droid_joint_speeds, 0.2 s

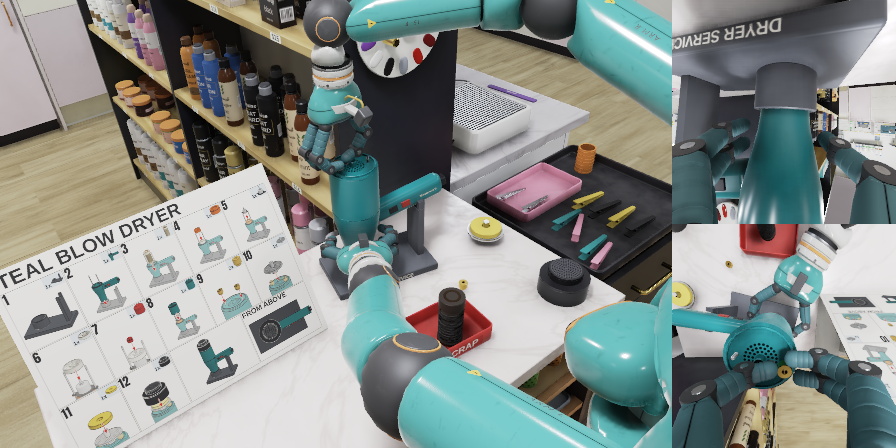R joints 111 58 -100 64 -66 84 140, 585 -292 246, 1 0 -100, 43 90 1, 10, tips 0 -15 130, 12 9 128, -12 16 131. L joints 90 -4 -102 42 -41 -9 52, 571 -313 85, 50 -80 -34, 85 53 1, 74, tips 0 46 145, 12 -45 147, -12 -45 147. Torso joints 478. Base. Camera 197 410 735, 40 -69 -60, -89 -45 -8

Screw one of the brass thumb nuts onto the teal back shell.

[-0.15, 0.06, 0.27, 0.01, -0.16, 0.09, -2.23, 0.89, 0.000, 0.000, 0.000, 0.000, 0.008, 0.002, 0.000, -0.008, 0.000, 0.00, -0.01, 0.01, -0.01, -0.01, 0.01, 0.00, 0.41, 0.000, 0.000, 0.000, 0.000, 0.000, 0.000, 0.000, 0.000, 0.000, 0.000, 0.000, 0.000, 0.00]
